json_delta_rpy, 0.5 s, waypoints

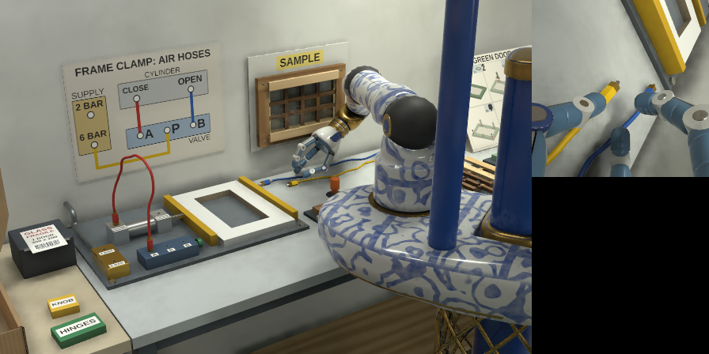R 489 -348 843, 38 72 -57, 90 -15 41, 30, tips 0 -23 146, 19 11 147, -20 12 147. Base. Camera -359 1292 1587, 47 -80 -38, -87 -50 -2

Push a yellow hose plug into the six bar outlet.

{"arm": {"position": {"x": 0.5, "y": 12.5, "z": -26.7}, "rotation": {"roll": 0.0, "pitch": 0.0, "yaw": 0.1}, "grip": 0.12, "thumb": {"thumb_x": 0.0, "thumb_y": 5.4, "thumb_z": 0.0}, "index": {"index_x": -6.0, "index_y": -3.8, "index_z": 0.0}, "middle": {"middle_x": 5.7, "middle_y": -3.1, "middle_z": -0.2}}, "base": {"forward": 0.1, "left": -0.4, "turn_left": 0.0}}
